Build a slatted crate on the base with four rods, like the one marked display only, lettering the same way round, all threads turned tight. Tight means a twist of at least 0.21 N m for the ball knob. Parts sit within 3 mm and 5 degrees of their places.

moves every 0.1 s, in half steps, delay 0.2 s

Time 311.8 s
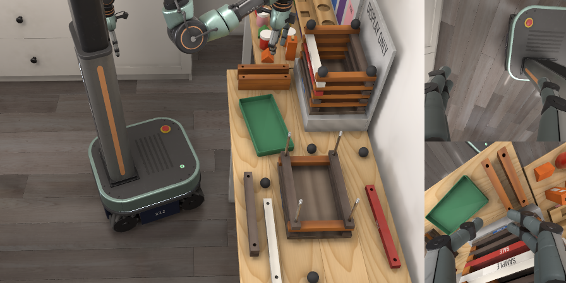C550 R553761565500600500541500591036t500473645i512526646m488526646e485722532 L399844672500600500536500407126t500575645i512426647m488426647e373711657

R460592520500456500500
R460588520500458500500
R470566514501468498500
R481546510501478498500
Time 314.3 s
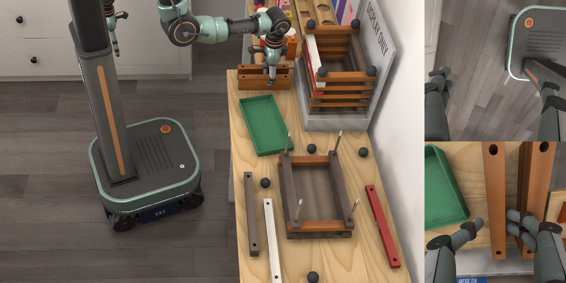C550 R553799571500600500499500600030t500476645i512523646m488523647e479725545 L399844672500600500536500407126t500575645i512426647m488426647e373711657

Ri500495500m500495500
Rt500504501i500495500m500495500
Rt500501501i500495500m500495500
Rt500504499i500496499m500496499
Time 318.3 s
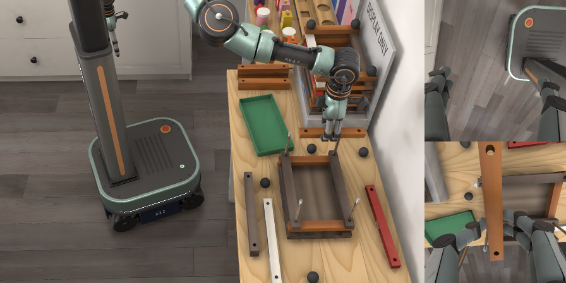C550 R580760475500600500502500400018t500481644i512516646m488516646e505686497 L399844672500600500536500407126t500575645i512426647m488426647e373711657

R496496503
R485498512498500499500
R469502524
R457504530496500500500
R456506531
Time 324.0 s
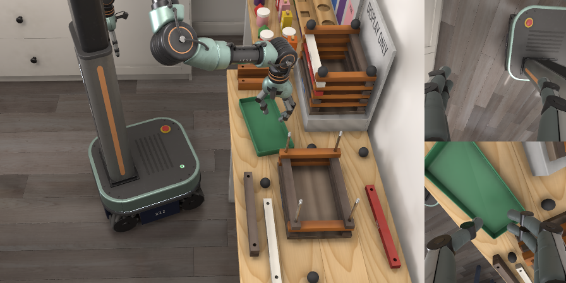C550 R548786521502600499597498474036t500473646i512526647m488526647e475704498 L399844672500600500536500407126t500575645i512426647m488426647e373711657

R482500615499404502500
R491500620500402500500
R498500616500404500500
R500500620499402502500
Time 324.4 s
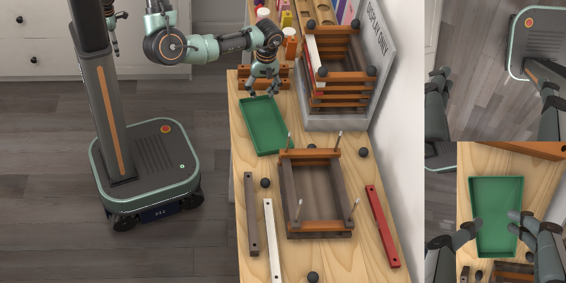C550 R543786542501600500594499534036t500473646i512526647m488526647e471715510 L399844672500600500536500407126t500575645i512426647m488426647e373711657

R499498617499402502500
R500498615499406502500
R500500604500414500500
R499500579500434500500
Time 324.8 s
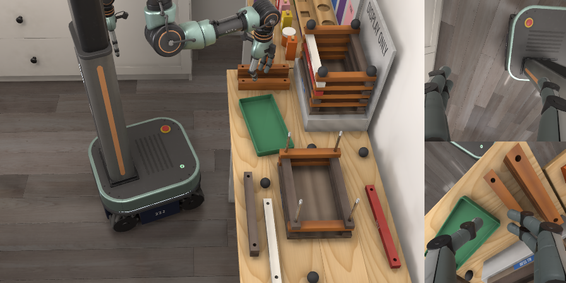C550 R542786566500600500551500586036t500473646i512526647m488526647e469725536 L399844672500600500536500407126t500575645i512426647m488426647e373711657

R498498551500456500500
R499498529500474500500
R500500513500488500500
R500500504500494500500
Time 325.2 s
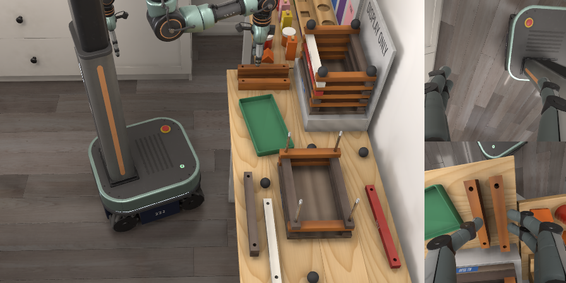C550 R542786583500600500505500600036t500473646i512526647m488526647e469727554 L399844672500600500536500407126t500575645i512426647m488426647e373711657

hold
hold
hold
hold
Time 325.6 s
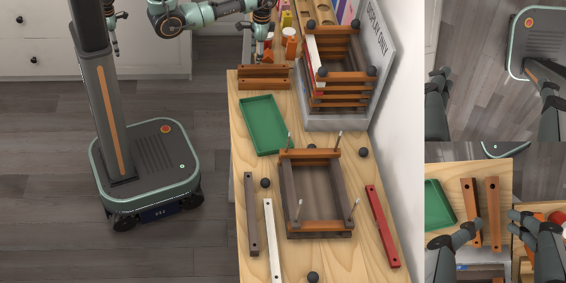C550 R543786585500600500498500600036t500473646i512526647m488526647e469727557 L399844672500600500536500407126t500575645i512426647m488426647e373711657

R499500497
R500502496
hold
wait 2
R512506499
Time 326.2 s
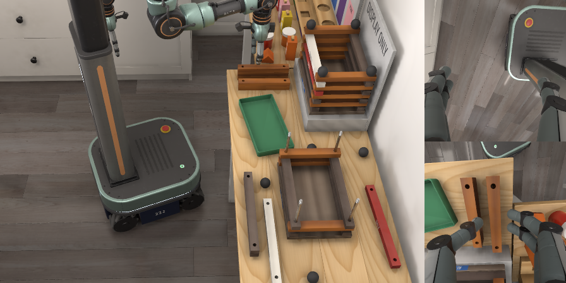C550 R543787585500600500499500600036t500473646i512526647m488526647e469727556 L399844672500600500536500407126t500575645i512426647m488426647e373711657

R528514499
R541520499
R544526498
R534534500
R522538498
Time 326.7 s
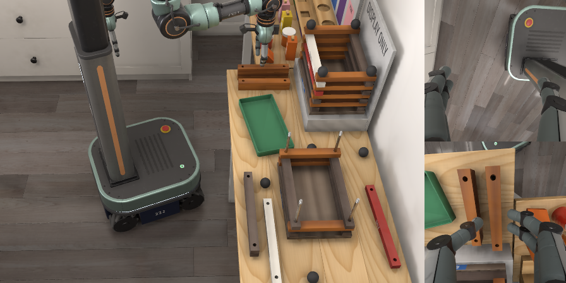C550 R547789585500600499499501600036t500473646i512526647m488526647e474726556 L398844672500600500536500407126t500575645i512426647m488426647e373711657

R507536499
R500530500
R497518501
hold
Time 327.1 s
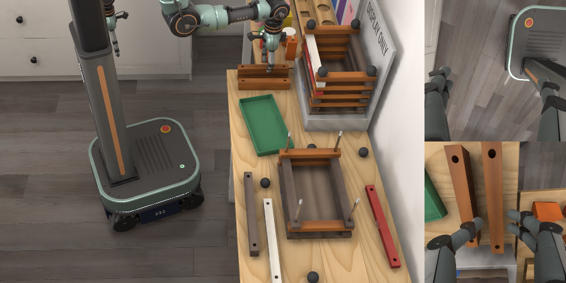C550 R553797585500600499499501600036t500473646i512526647m488526647e479725557 L399844672500600500536500407126t500575645i512426647m488426647e373711657

hold
hold
Rt500506500i500495500m500495500
hold
Rt500506500i500495500m500495500
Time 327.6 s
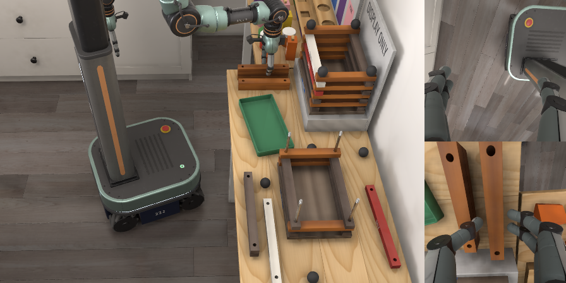C550 R552799585500600500499500600036t500473646i512526647m488526647e480725557 L399844672500600500536500407126t500575645i512426647m488426647e373711657

Rt500506500i500495500m500495500
Rt500506500i500495500m500495500
Rt500506500i500495500m500495500
Rt500506498i500496499m500496499
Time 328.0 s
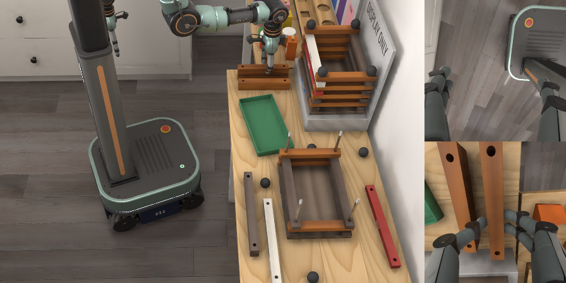C550 R552799585500600500499500600022t500481646i512520647m488520647e480725557 L399844672500600500536500407126t500575645i512426647m488426647e373711657

Rt500517492i500487495m500487495
Rt500527485i500479491m500479491
Rt500529483i500476489m500477489
R499486497t500529484i500475489m500475489
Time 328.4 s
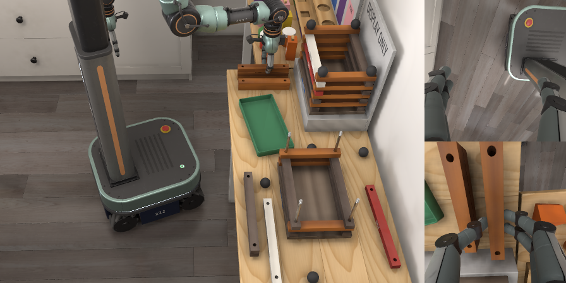C550 R552799585500600500499500600019t500483646i512519647m488519647e480725557 L399844672500600500536500407126t500575645i512426647m488426647e373711657

R497466494500502500500
R490444481500506500500
R481428463500512500500
R475416449502518501500
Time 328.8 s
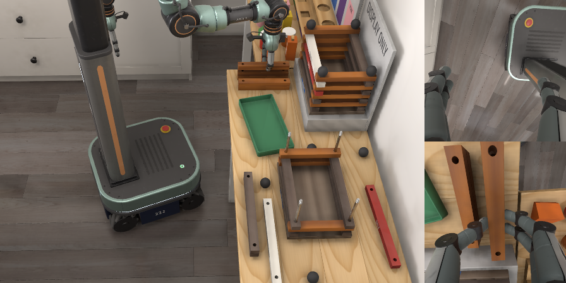C550 R552793583500600499500501600017t500484645i512518647m488518646e478726555 L399844672500600500536500407126t500575645i512426647m488426647e373711657

R468406436500522500500
R466398428500524500500
R466398428499524502500
R467400429499524502500
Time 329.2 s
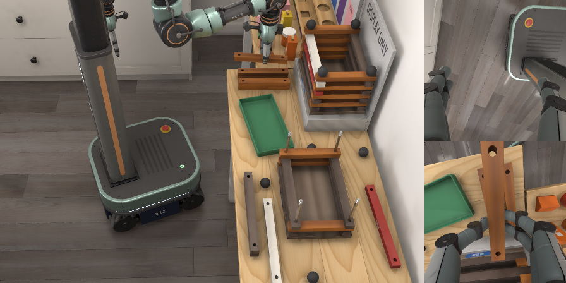C550 R547777573501600500513500599017t500484645i512518647m488518646e474726545 L399844672500600500536500407126t500575645i512426647m488426647e373711657

R467406433499524502500
R472420445502520501500
R479438458502514501500
R488462476501508503500
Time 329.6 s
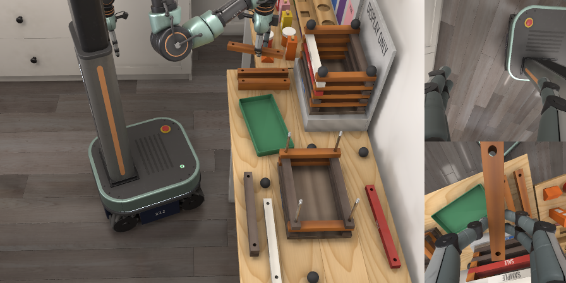C550 R539756558501600500530500595017t500484645i512518647m488518646e475716515 L399844672500600500536500407126t500575645i512426647m488426647e373711657

R494482490499504502500
hold
hold
hold
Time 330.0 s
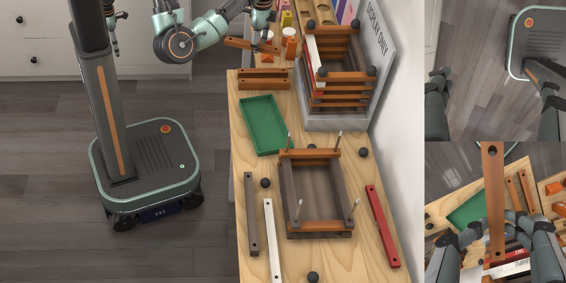C550 R538751554500600500534500594017t500484645i512518647m488518646e478710506 L399844672500600500536500407126t500575645i512426647m488426647e373711657

R500500500
hold
hold
hold
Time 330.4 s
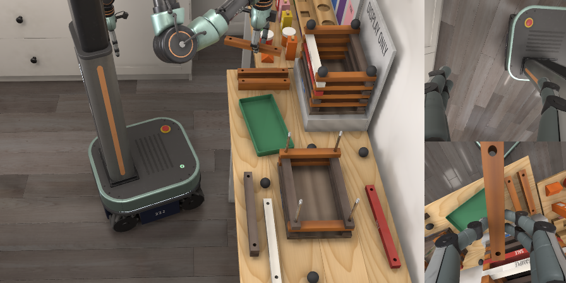C550 R538751555500600500534500594017t500484645i512518647m488518646e478711506 L399844672500600500536500407126t500575645i512426647m488426647e373711657

hold
R499500502t500528486 B498497501
B496492504
B492485507
B489479510
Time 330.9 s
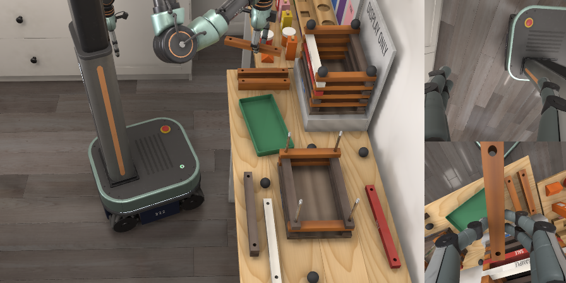C550 R538751555500600500534500594017t500484645i512518647m488518646e478711506 L398844671500600500536500407126t500575645i512426647m488426647e373711656

B486473513
B484467516
B481462518
B478458520
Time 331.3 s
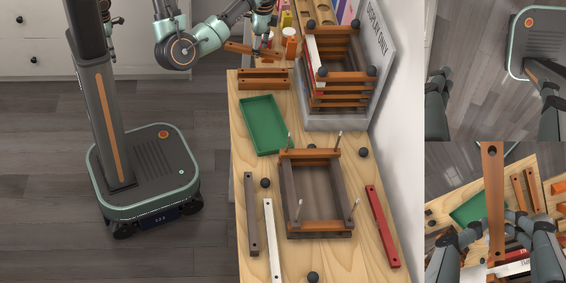C550 R538751546500600500530500595018t500484645i512518647m488518646e480711495 L395844658500600500540500408126t500575645i512426647m488426647e370711641

B476453522
B474448525
B472443527
B470439529
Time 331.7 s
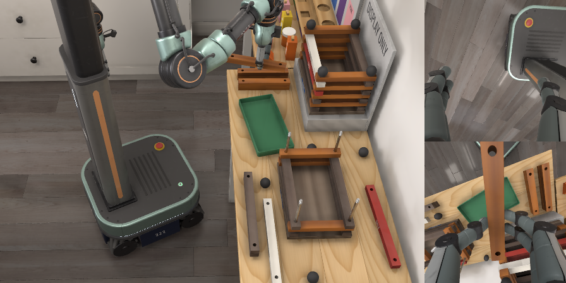C550 R540751532500600500524500597018t500484645i512518647m488518646e485711478 L389844635500600500545500411126t500575645i512426647m488426647e366711617

B469438529
B468435530
B467433531
B466432532
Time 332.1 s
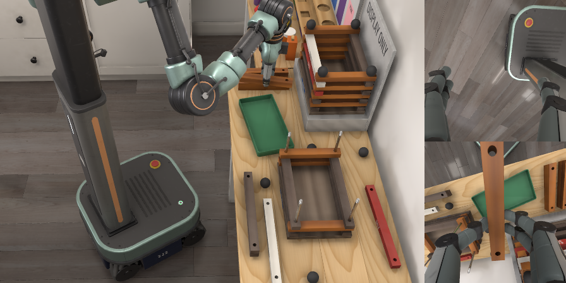C550 R543751516500600500517500599018t500484645i512518647m488518646e491711461 L385844607500600500552500415126t500575645i512426647m488426647e363711592

B465430533
B466431533
B467431533
B467433532
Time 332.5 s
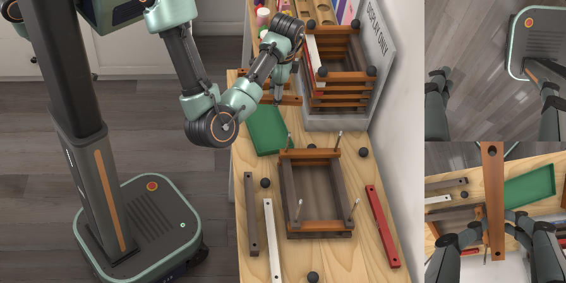C550 R549751493500600500506500600018t500484645i512518647m488518646e504711430 L382844567500600500561500420126t500575645i512426647m488426647e363711545

B467434531
B468436530
B470439529
B472443527
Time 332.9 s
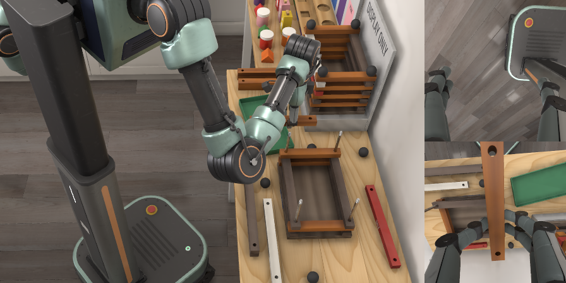C550 R555751476500600500498500600018t500484645i512518647m488518646e514711412 L383844537500600500567500425126t500575645i512426647m488426647e365711518

B473445526
B475450524
B476454522
Rt500527486i500474488 B479461519
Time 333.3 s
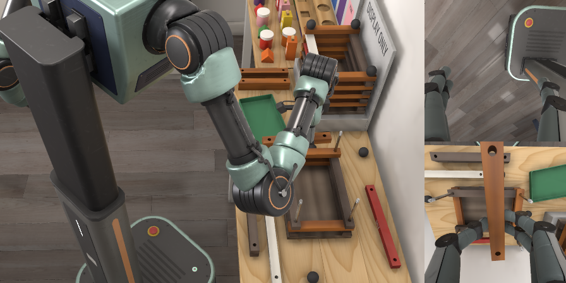C550 R562751460500600500491500600018t500484645i512518647m488518646e527711393 L387844508500600500572500431126t500575645i512426647m488426647e369711487

B482465517
B486471514
B488476511
B491483508
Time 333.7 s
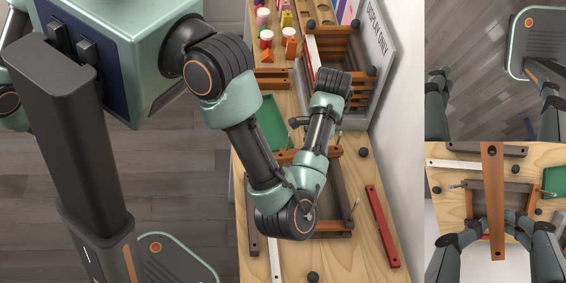C550 R568751449500600500485500599018t500484645i512518647m488518646e538711378 L390843486500600500576500435126t500575645i512426647m488426647e375711461

B494489505
hold
hold
hold
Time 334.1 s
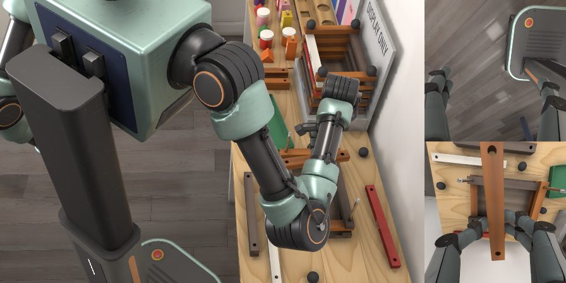C550 R571751445500600500483500599018t500484645i512518647m488518646e541711375 L392843479500600500577500436126t500575645i512426647m488426647e377711455

hold
hold
hold
R501508483500504500500
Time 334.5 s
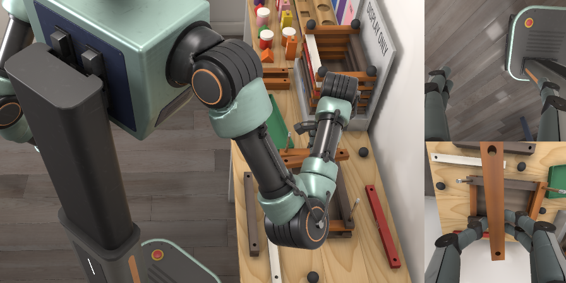C550 R570751446500600500483500599018t500484645i512518647m488518646e542711374 L392844480500600500577500436126t500575645i512426647m488426647e377711455

R501518468500510500500
R501528454500514500500
R502532448500516500500
R502528456500514500500
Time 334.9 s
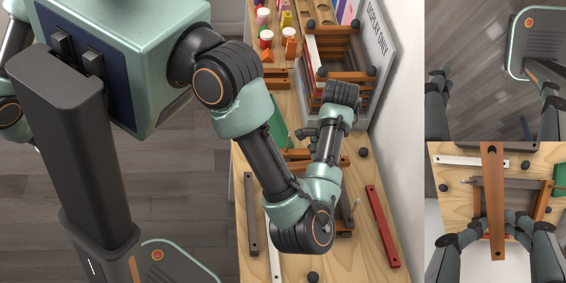C550 R571754442500600500488500599018t500484645i512518647m488518646e543707370 L392844480500600500577500436126t500575645i512426647m488426647e377711454

R501520468500512500500
R501510483
R499506491500504500500 L499500503
R498502497
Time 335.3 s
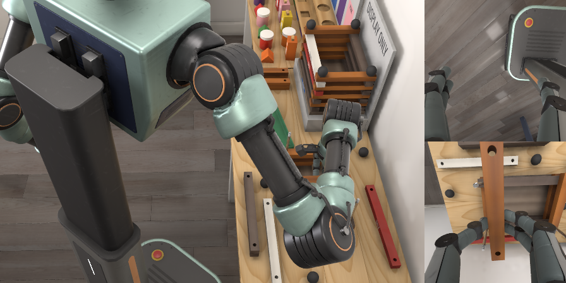C550 R571759433500600500497500600018t500484645i512518647m488518646e547696359 L392844480500600500577500436126t500575645i512426647m488426647e377711454

hold
hold
hold
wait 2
R498496504
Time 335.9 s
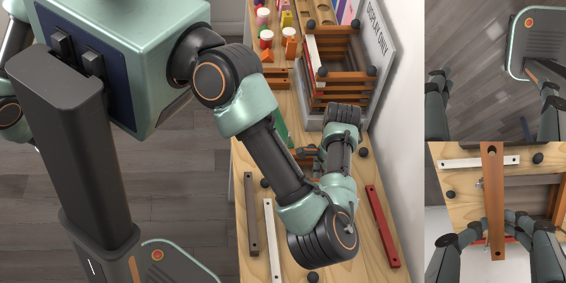C550 R571760433500600500498500600018t500484645i512518647m488518646e548693357 L392844480500600500577500436126t500575645i512426647m488426647e377711454

hold
R498498501
hold
hold
R514502489
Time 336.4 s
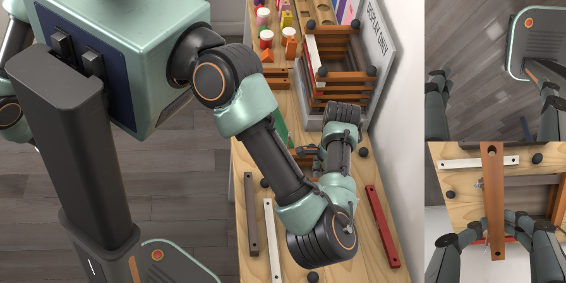C550 R571760433500600500498500600018t500484645i512518647m488518646e548694357 L392844480500600500577500436126t500575645i512426647m488426647e377711454

R530504476503500501500
R541508468
R541508468504500500500
R531512478503500501500
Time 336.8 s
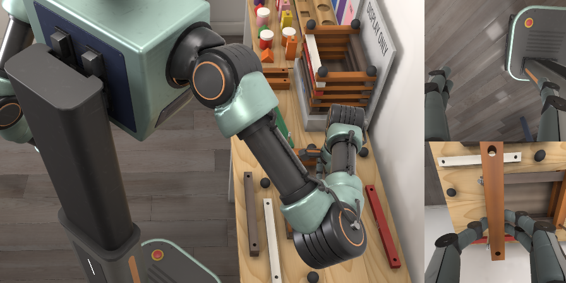C550 R575761430500600501498499600018t500484645i512518647m488518646e555682355 L392844480500600500577500436126t500575645i512426647m488426647e377711455

R516514487
R503514498t500527487m500475488
R500512500
R498512501
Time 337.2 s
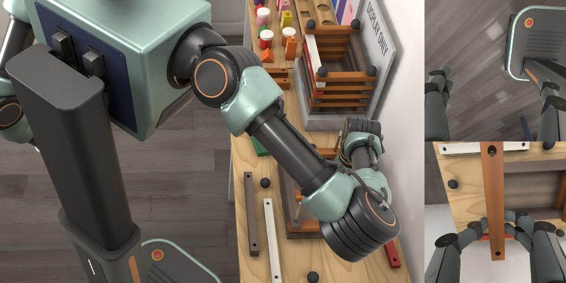C550 R581763426499600502498498600018t500484645i512518647m488518646e558676354 L392844480500600500577500436126t500575645i512426647m488426647e377711455

R497514502
R498514501
R498512501
R498512501
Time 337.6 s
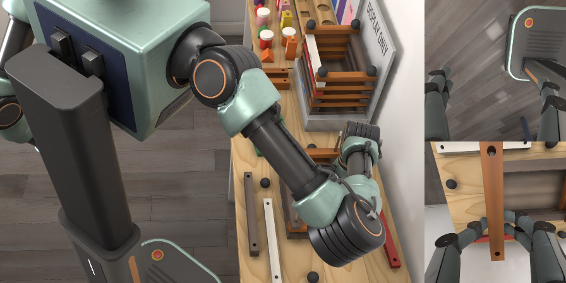C550 R581767426499600502498498600018t500483645i512518646m488518646e554684354 L392844480500600500577500436126t500575645i512426647m488426647e377711454

R498512501
R498508501
hold
hold
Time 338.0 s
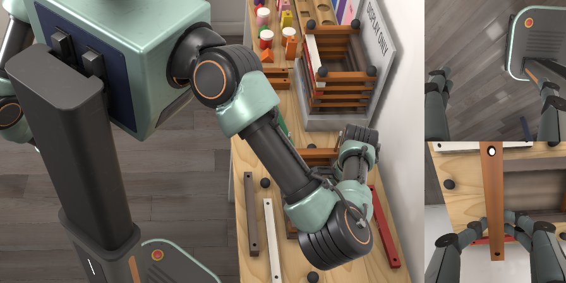C550 R581769426499600502498498600018t500483645i512518646m488518646e551687355 L392844480500600500577500436126t500575645i512426647m488426647e377711454

hold
R500510500
R500524500501500502500
R500544500
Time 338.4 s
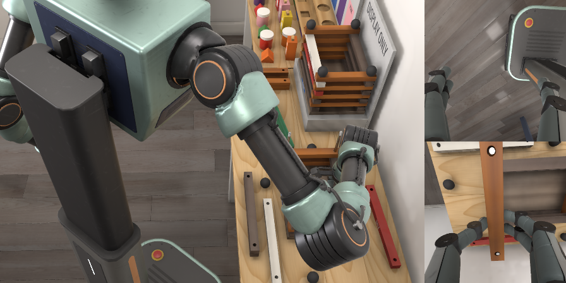C550 R581770426500600502498498600018t500483645i512518646m488518646e551688355 L392844480500600500577500436126t500575645i512426647m488426647e377711454

R500562500
R498574501
R498576501
R498558501
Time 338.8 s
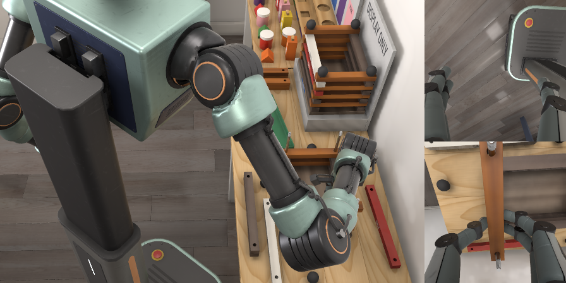C550 R581778426499600503498497600018t500483645i512518646m488518646e544698358 L392844480500600500577500436126t500575645i512426647m488426647e377711454

R498536501
R500514500
R500504500
hold
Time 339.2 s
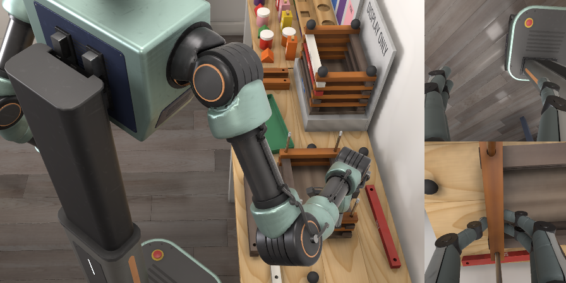C550 R581791426498600502498498600018t500483646i512518646m488518646e536707364 L392844480500600500577500436126t500575645i512426647m488426647e377711454

hold
Rt500522490i500481492m500482493
R500500500498500501500t500508497i500493498m500493498
Rt500499500i500501500m500501500
R500500500500500500500t500498500i500502500m500502500
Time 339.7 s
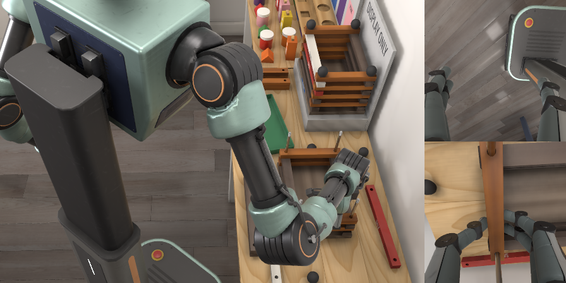C550 R581791426499600502498498600018t500483646i512518646m488518646e536708365 L392844480500600500577500436126t500575645i512426647m488426647e377711455

Rt500497500i500503500m500503500
R498496501t500496500i500504500m500504500
R495478503500498500500t500492500i500507500m500507500
R490460511500492500500i500505500m500504500
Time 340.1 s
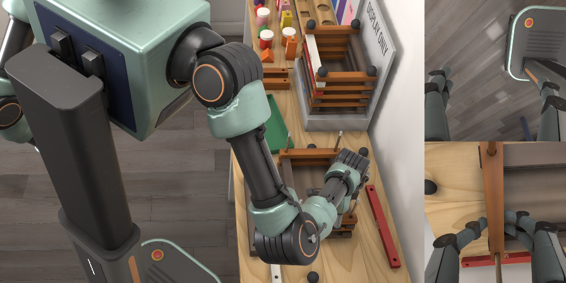C550 R581791426499600502498498600023t500480646i512520647m488520646e536708365 L392844480500600500577500436126t500575645i512426647m488426647e377711455

R478460529500482500500t500496500
R463472546500468500500m500501500
R446484568500454500500
R434492581499442498500
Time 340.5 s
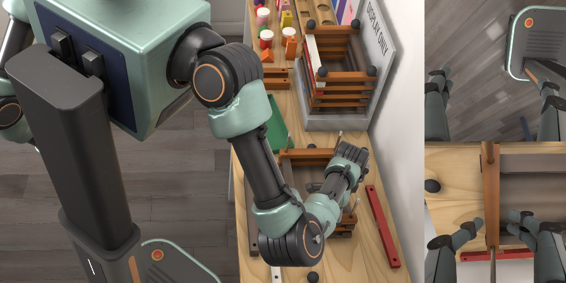C550 R579786428498600502492498600036t500473646i512526647m488525646e537707364 L392844480500600500577500436126t500575645i512426647m488426647e377711454

R420498586499432498500
R411502577499422498500
R403508542500414500500
R401514498500410500500
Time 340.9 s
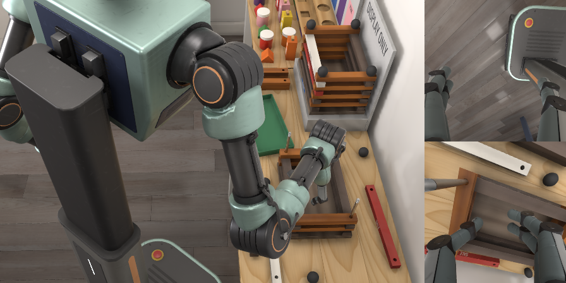C550 R566784443499600501454498589037t500473646i512526647m488526646e522719377 L392844480500600500577500436126t500575645i512426647m488426647e377711454

R408520450501416497500
R414522420501422497500
R426520408500430500500
R438518416500440500500
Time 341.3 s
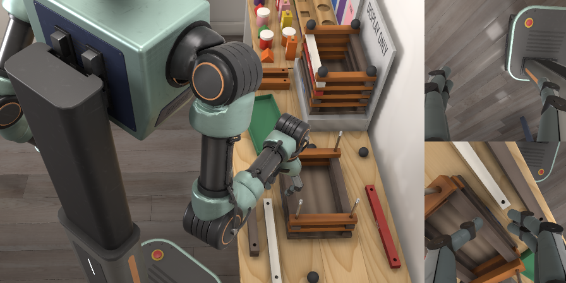C550 R544787443500600500409500541037t500473646i512526647m488526646e495720377 L392844480500600500577500436126t500575645i512426647m488426647e377711455

R455514438500456500500
R469510460500472500500
R485504481500484500500
R491502489500492500500
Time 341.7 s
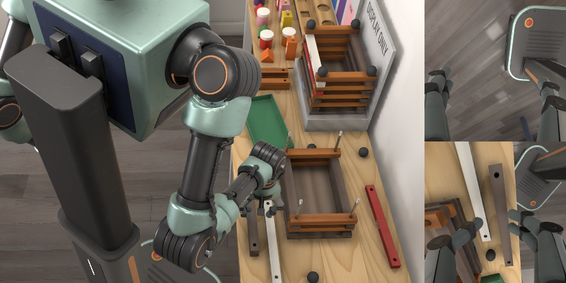C550 R533791428500600500400500506037t500473646i512526647m488526646e488713366 L392844480500600500577500436126t500575645i512426647m488426647e377711454

R497500495500496500500
hold
hold
hold
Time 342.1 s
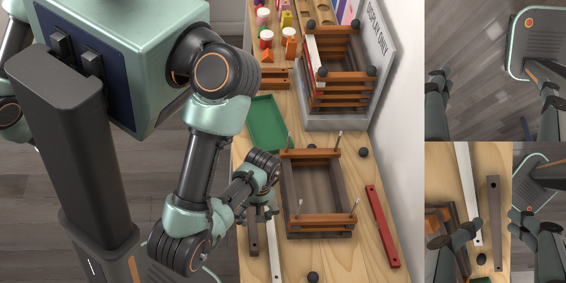C550 R530791425500600500400500498037t500473646i512526647m488526646e486710363 L392844480500600500577500436126t500575645i512426647m488426647e377711454

hold
hold
R503502501
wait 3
R500504522
